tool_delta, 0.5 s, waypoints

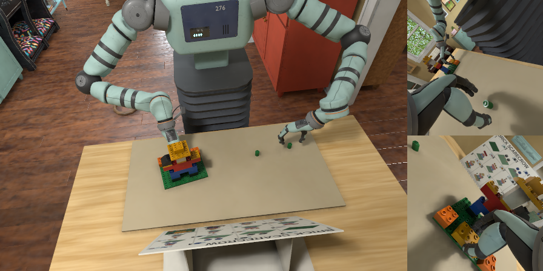R -154 776 600, -1 100 -1, 33 0 -95, 26, tips 13 19 104, 17 57 105, 4 57 105. L 267 760 632, 0 100 0, 100 0 -7, 51, tips 12 -7 104, 17 -71 105, 3 -71 105. Base. Camera 1594, -6 75 66, 100 8 0

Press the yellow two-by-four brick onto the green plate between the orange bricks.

R500500502500500500485t501523493i499484495m500491497 L500500500500500500501t500500500i500499500m500501500 B500500500
